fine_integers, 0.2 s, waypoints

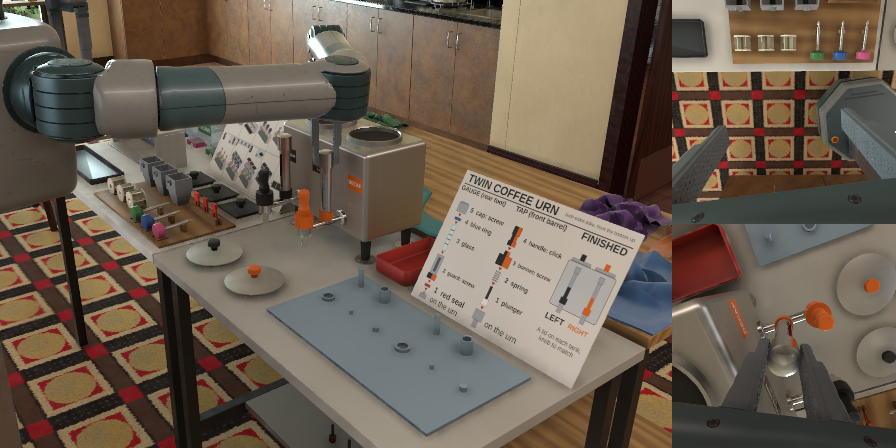R 687 -152 260, 0 0 -100, -81 58 0, 34. L 420 473 431, 0 0 -100, 0 -100 0, 128. Base. Camera -402 -1267 790, 65 64 -41, 71 -71 1
68671,-15180,25951,14348,-27915,12,3357,41961,47256,43117,31409,19,-33,12800,0,0,0

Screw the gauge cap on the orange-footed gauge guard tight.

68717,-15200,26034,-1951,-31312,19,18,41989,47272,43107,31417,20,-17,12800,-3,77,1
